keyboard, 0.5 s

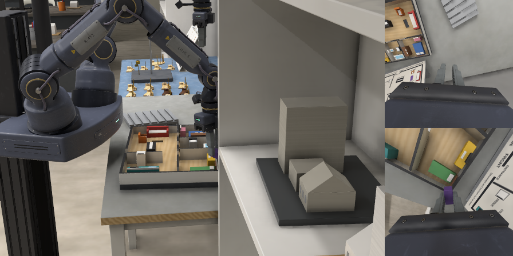R 57 595 1497, 4 100 -6, 80 0 60, 19. L 31 374 2038, -1 100 0, 25 0 97, 16. Base. Camera 709, -1 33 94, 100 2 0

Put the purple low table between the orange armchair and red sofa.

R> a28 f1 w48 q35 x19
